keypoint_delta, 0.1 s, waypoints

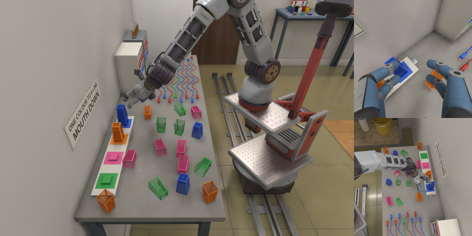R -194 553 857, -56 74 38, 63 8 77, 58, tips 18 -37 146, 18 37 147, -18 37 146, -18 -37 147. Base. Camera 680, 0 61 79, 100 0 0

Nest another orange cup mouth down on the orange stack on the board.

R496509504549521560594517501t500500500i500500500m500501500r500500500 B500500500
